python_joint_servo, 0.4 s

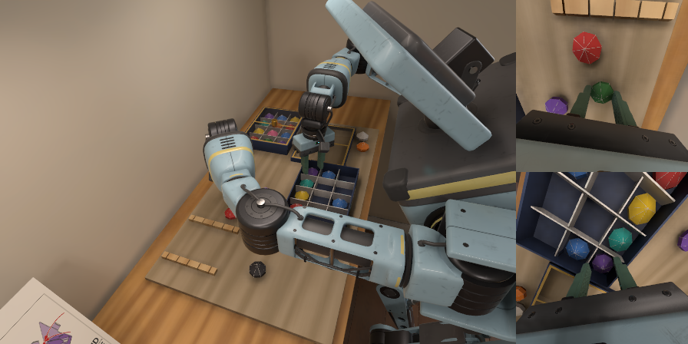R joints 134 38 -99 122 -82 83 -53, 415 -130 55, 0 1 -100, 69 72 0, 42. L joints 120 6 -87 60 87 -92 -46, 612 24 36, 0 0 -100, 98 -18 0, 38. Torso joints 347. Base. Camera 231 609 693, 34 -68 -65, -92 -38 -9
right.servo_j([2.332, 0.657, -1.730, 2.133, -1.437, 1.453, -0.923])
right.gripper.move(0.042)
left.servo_j([2.097, 0.100, -1.516, 1.047, 1.527, -1.610, -0.805])
left.gripper.move(0.038)
torso.move(0.347)
base.move(0.000, 0.000, 0.000)

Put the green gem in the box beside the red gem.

right.servo_j([2.421, 0.698, -1.687, 2.125, -1.334, 1.514, -1.014])
left.servo_j([2.149, 0.154, -1.473, 1.198, 1.565, -1.681, -0.682])
left.gripper.move(0.035)
